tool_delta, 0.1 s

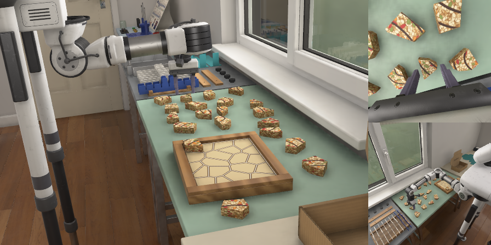R -31 497 1611, 0 100 0, -100 0 -10, 53. Base. Camera 542, -3 37 93, 100 7 0

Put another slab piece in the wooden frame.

R500499516
